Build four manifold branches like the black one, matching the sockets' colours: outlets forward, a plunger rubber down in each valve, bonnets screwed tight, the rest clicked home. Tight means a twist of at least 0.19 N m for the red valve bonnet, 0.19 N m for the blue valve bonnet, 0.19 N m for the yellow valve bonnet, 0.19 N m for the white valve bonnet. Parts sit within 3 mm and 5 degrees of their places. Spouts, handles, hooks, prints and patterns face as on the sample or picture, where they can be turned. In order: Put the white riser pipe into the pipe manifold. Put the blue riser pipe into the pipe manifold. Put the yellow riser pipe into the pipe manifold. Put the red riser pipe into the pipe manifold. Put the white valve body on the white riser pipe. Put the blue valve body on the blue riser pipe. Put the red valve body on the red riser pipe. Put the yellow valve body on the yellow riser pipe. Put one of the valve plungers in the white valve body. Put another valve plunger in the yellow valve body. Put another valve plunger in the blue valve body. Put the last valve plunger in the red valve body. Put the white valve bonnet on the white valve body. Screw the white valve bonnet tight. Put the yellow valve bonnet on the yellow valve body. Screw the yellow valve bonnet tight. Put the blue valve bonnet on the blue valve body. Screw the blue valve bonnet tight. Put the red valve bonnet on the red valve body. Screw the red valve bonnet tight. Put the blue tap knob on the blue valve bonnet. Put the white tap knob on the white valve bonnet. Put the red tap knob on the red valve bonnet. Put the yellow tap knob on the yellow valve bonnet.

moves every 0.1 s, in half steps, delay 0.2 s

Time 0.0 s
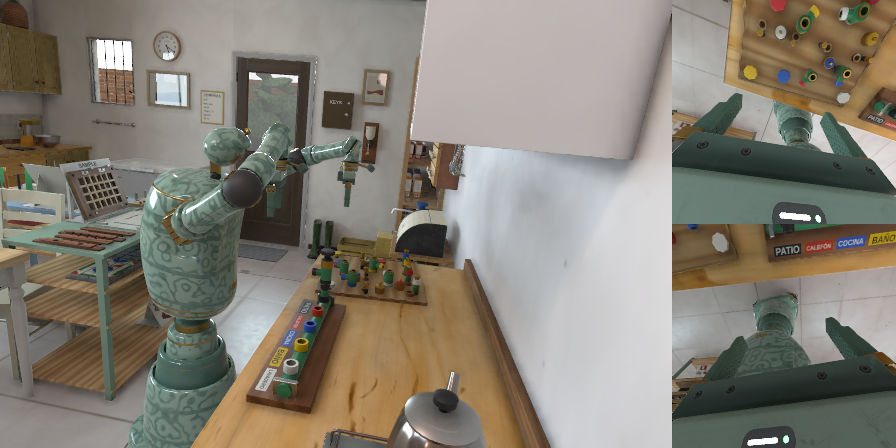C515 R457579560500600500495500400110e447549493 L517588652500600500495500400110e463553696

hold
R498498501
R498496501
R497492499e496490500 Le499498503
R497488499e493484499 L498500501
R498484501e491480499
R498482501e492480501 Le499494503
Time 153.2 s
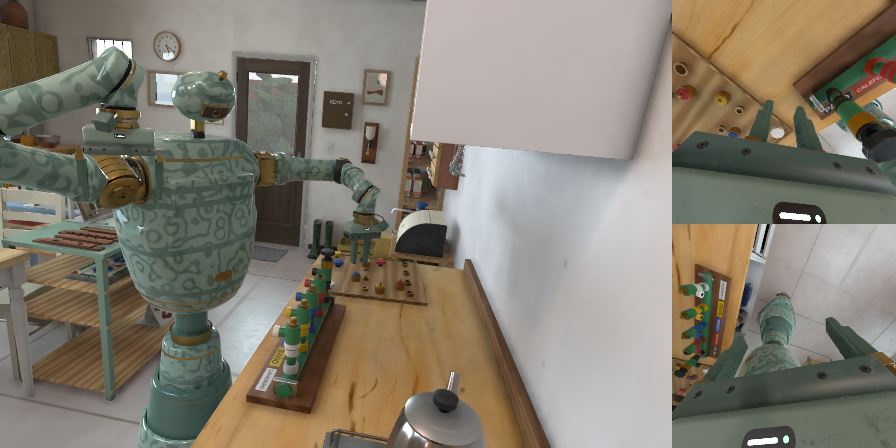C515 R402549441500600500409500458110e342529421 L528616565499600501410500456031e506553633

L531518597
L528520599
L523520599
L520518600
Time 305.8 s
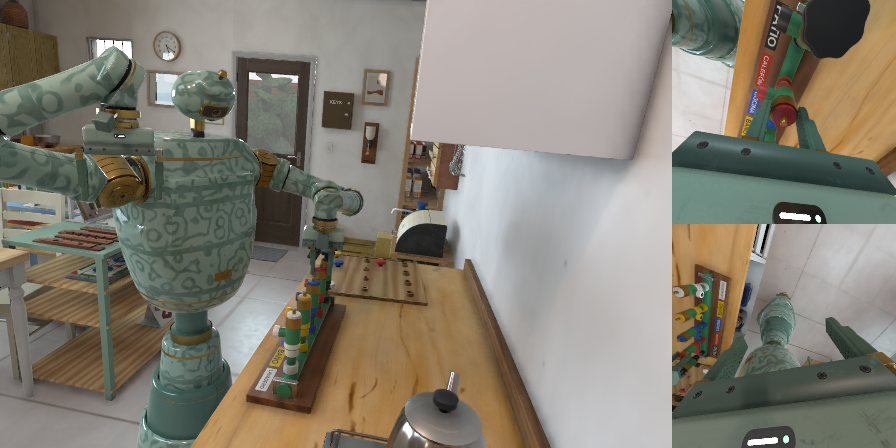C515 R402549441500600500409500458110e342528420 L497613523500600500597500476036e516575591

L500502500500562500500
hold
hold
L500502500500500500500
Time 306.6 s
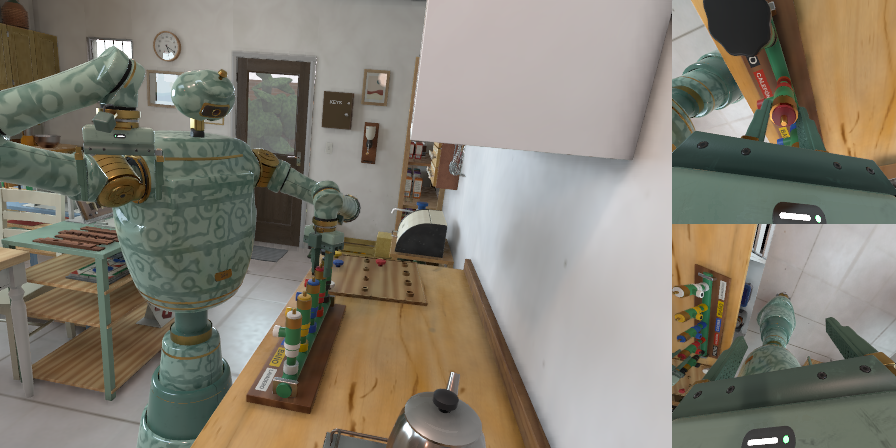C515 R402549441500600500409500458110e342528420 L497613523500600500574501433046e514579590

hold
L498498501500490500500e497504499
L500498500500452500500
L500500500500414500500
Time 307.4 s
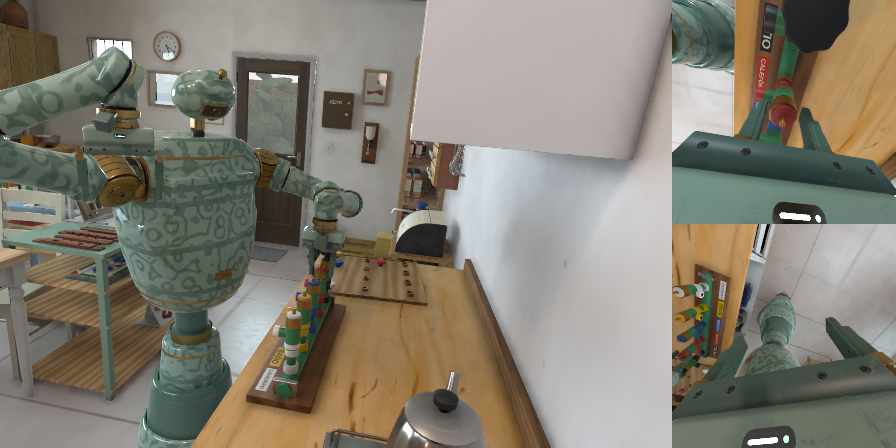C515 R402549441500600500409500458110e342528420 L497613523500600500600500503046e516572591

L500498500500392500500
L498498501500392500500
L498500501500394500500e504478500
L500500500500392500500
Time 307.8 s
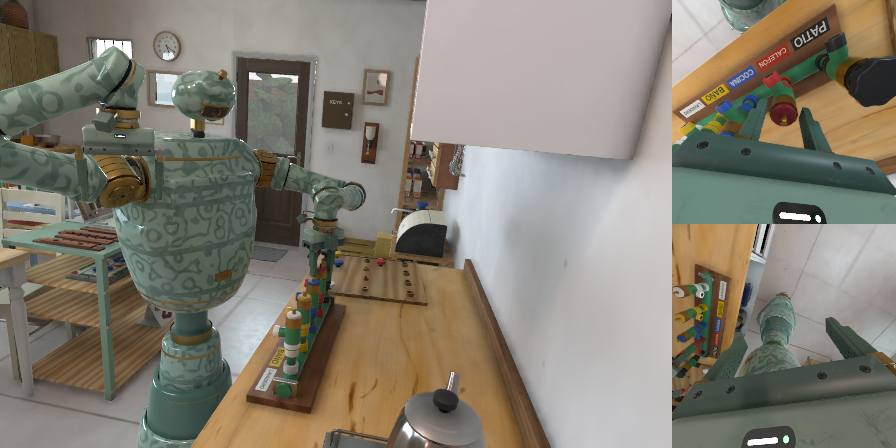C515 R402549441500600500409500458110e342528420 L497613523500600500565500576046e518566592

L501498502500392500500
L501498502500392500500
L498498501500392500500
L498498501500392500500
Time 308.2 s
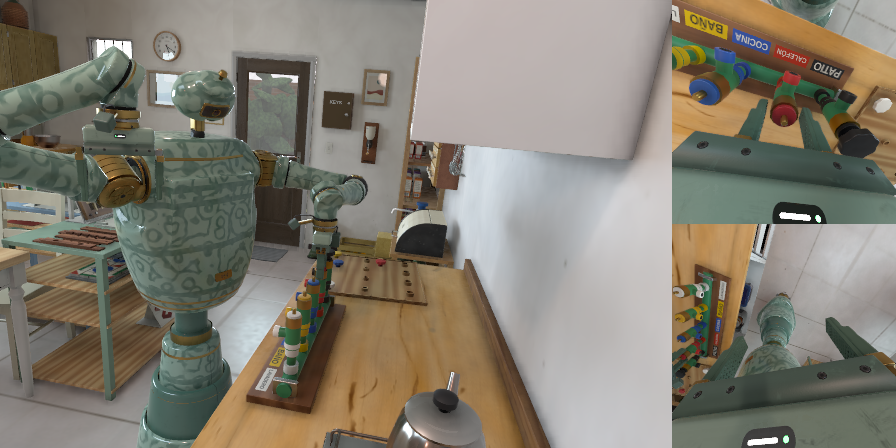C515 R402549441500600500409500458110e342528420 L497613523500600500488500599046e519560592

L500498500500394500500e501480497
L500498500500394500500
L500500500500392500500
L500500500500392500500
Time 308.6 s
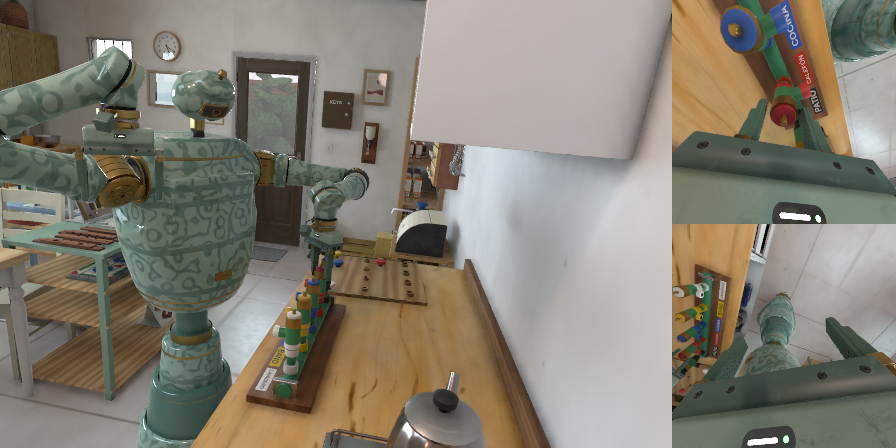C515 R402549441500600500409500458110e342528420 L497613523500600500419500559046e519555592

L500498500500392500500
L498498501501392502500
L498498501500392500500
L498500501500392500500e500482500
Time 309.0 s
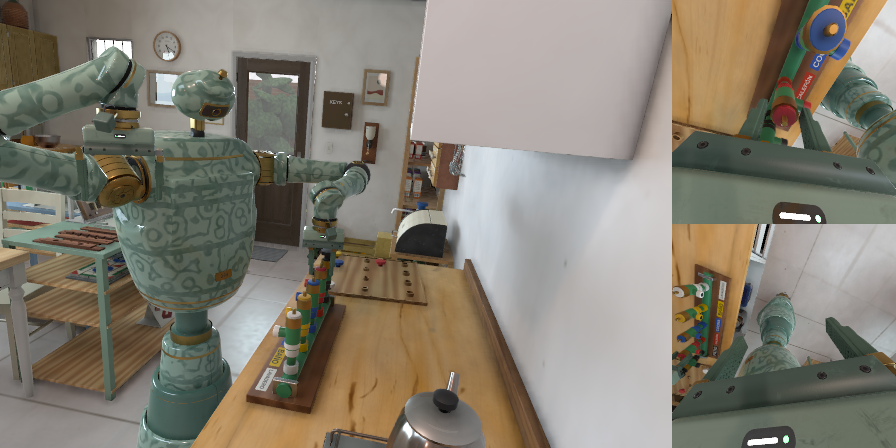C515 R402549441500600500409500458110e342528420 L497613523500600501402500480046e520549591

L498500501500394500500
L501498502500392500500
L500498500500392500500
L498500501500392500500
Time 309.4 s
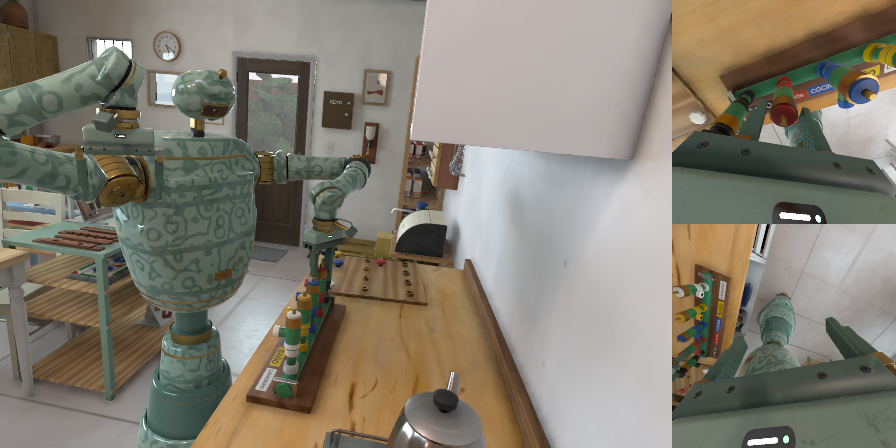C515 R402549441500600500409500458110e342528420 L497613523500600501449501414046e519544590

L498500501500392500500
L500498500500400500500
L500498500499440498500
L500498500499480498500
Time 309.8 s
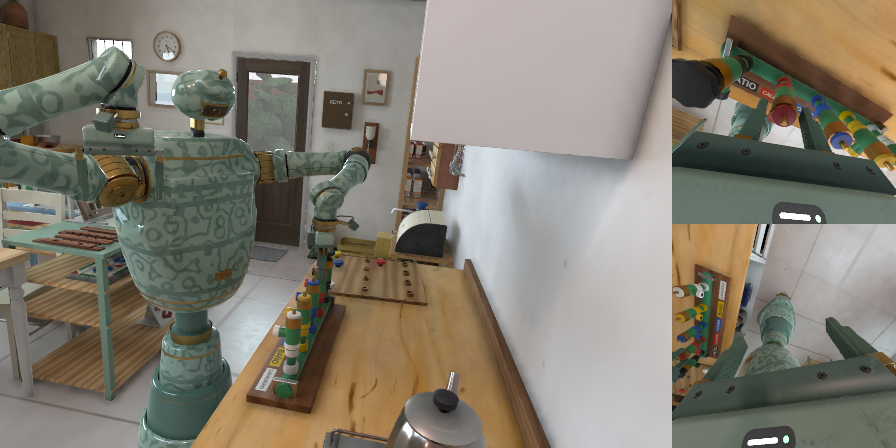C515 R402549441500600500409500458110e342528420 L497613523500600501526501404046e519538589

hold
L500500500500500500495
hold
L498500501500500500495
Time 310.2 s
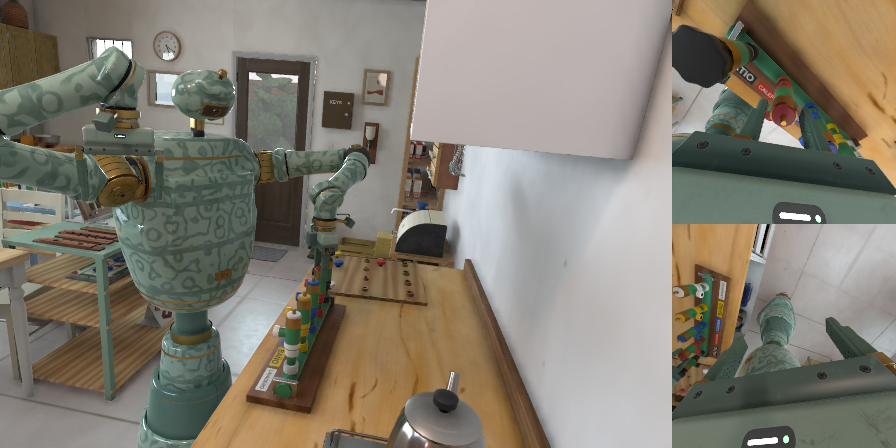C515 R402549441500600500409500458110e342528420 L497612523500600500535500406040e519537589

hold
L500498500500500500495
hold
L500498500500508500500
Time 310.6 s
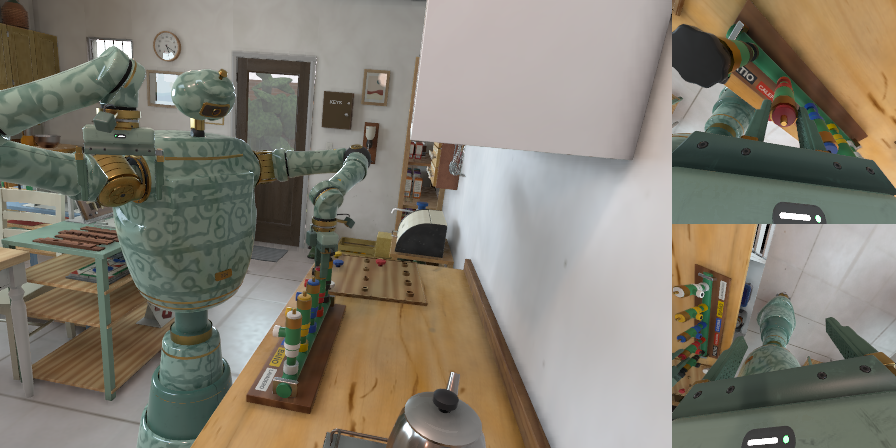C515 R402549441500600500409500458110e342528420 L497613523500600501535500406036e519537589

L500498500498546501500
L500500500500588500500e505526511
L500500500500606500500
L500500500501608502500
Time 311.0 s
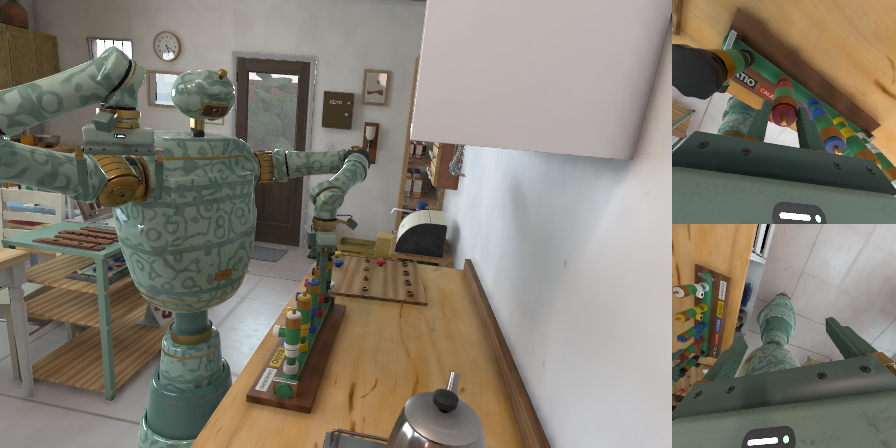C515 R402549441500600500409500458110e342528420 L497613523500600500501500400036e519540590

L500500500500606500500
L498500501500606500500
L500500500501608502500
L500500500501608502500
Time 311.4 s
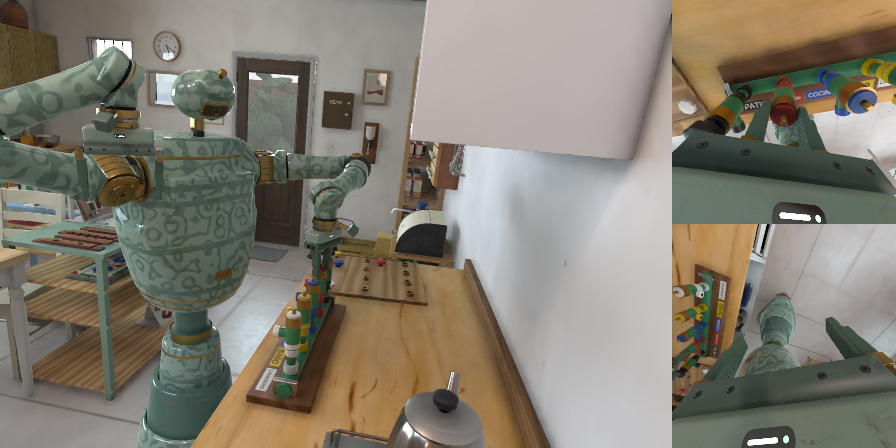C515 R402549441500600500409500458110e342528420 L497613523500600500428500431036e519545591

L500500500500610500500
L500500500500608500500e500534506
L500500500500608500500
L500500500500608500500
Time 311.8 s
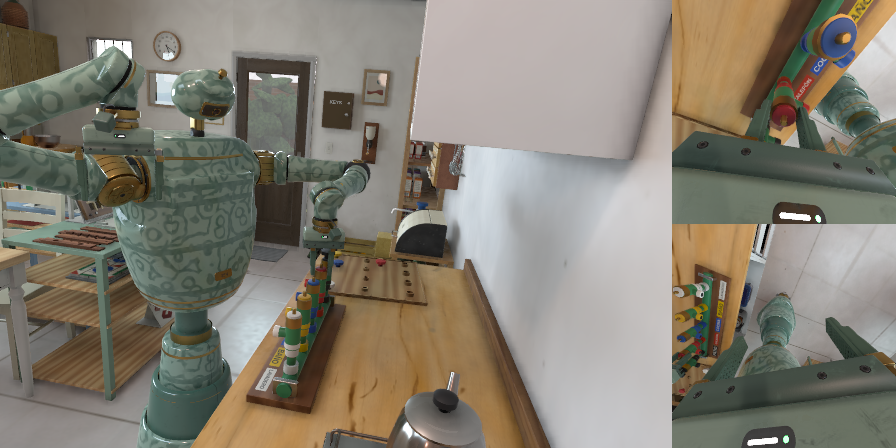C515 R402549441500600500409500458110e342528420 L497613523500600501400500507036e520551591

L500500500500608500500
L500500500500608500500
L500500500500608500500
L500500500500608500500
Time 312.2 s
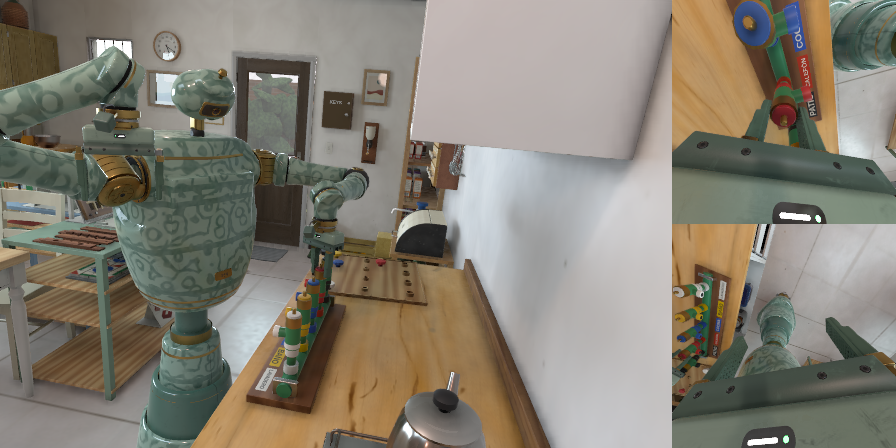C515 R402549441500600500409500458110e342528420 L497613523500600500438500578036e519557592

L500500500500606500500
L500500500500606500500
L500500500500608500500e496532500
L500500500500610500500
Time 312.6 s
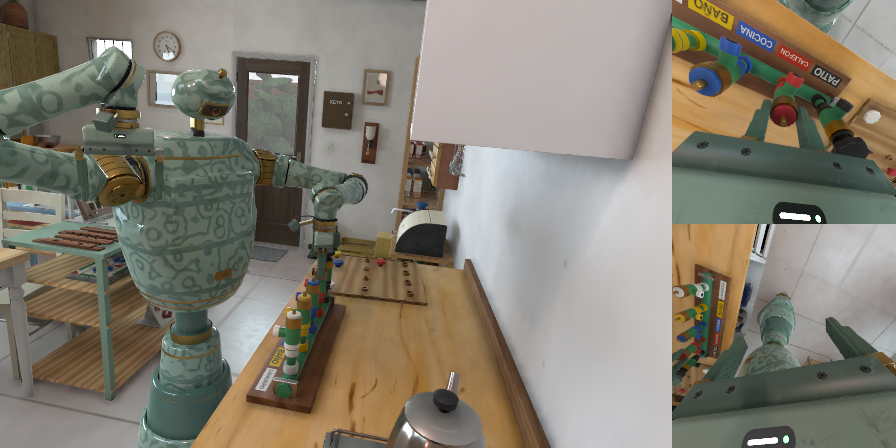C515 R402549441500600500409500458110e342528420 L497613523500600500515500599036e519562592

L500500500500608500500
L500500500500608500500
L500500500500608500500
L500500500500608500500
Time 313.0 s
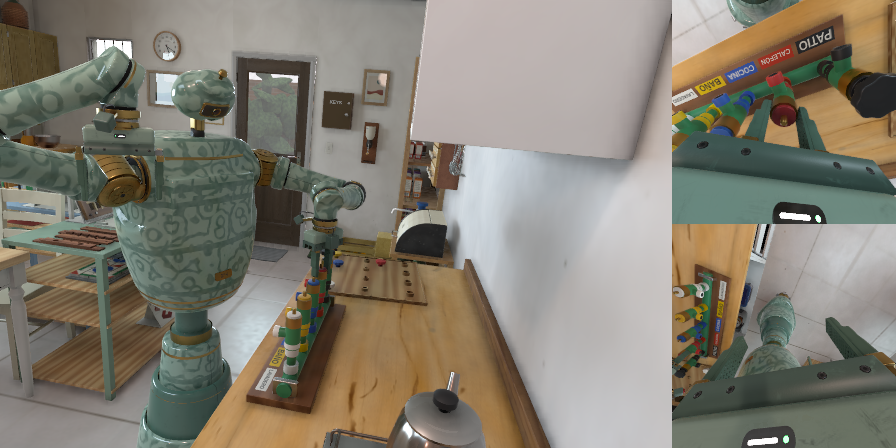C515 R402549441500600500409500458110e342528420 L497613523500600500583500556036e517568592

L500500500500608500500e490536496
L500500500500608500500
L500500500500608500500
L500500500500600500500
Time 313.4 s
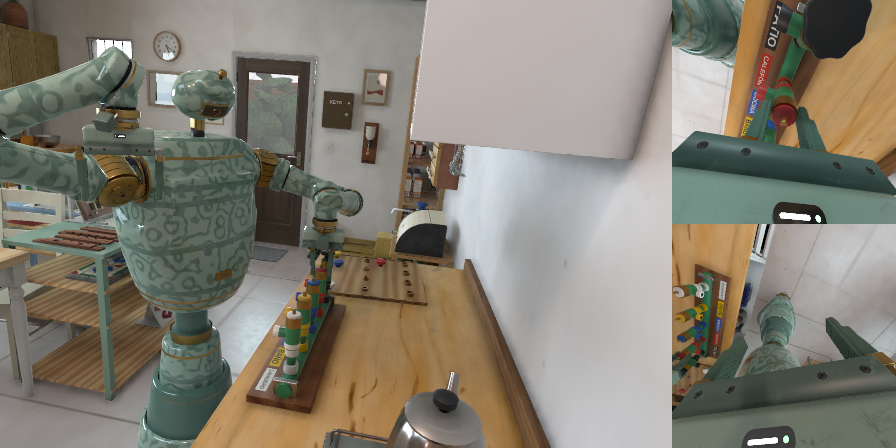C515 R402549441500600500409500458110e342528420 L497613523500600500597500477036e515575591

L500500500500562500500
L500500500500522500500
hold
hold
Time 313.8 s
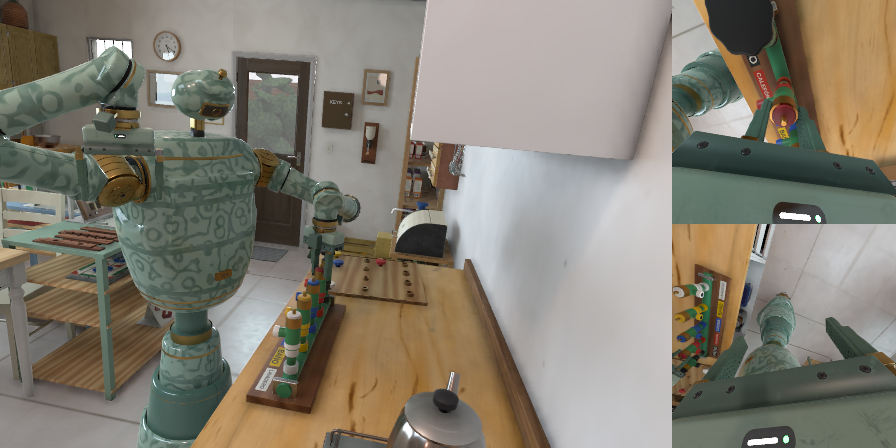C515 R402549441500600500409500458110e342528420 L497613523500600501575501434036e514578590

L500500500500500500510
hold
hold
hold
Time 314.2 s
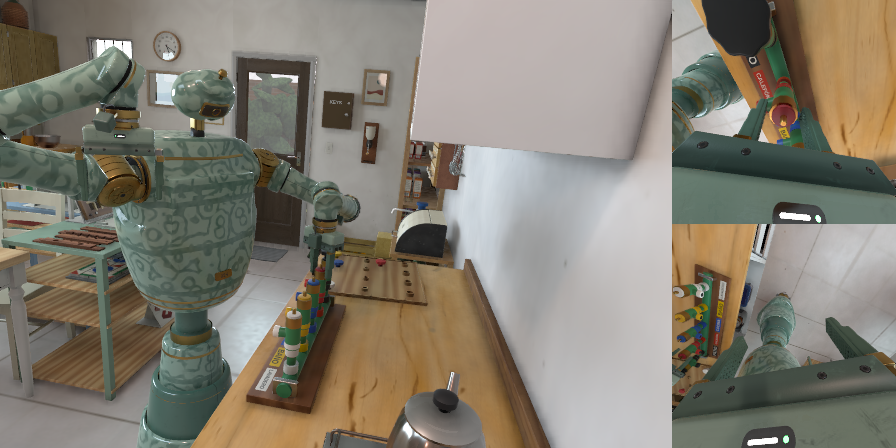C515 R402549441500600500409500458110e342528420 L497613523500600501575501434046e514579590

L498500501500492500500
L500500500500454500500
L501500502500414500500e509480505
L501498502499394498500
L498498501500392500500
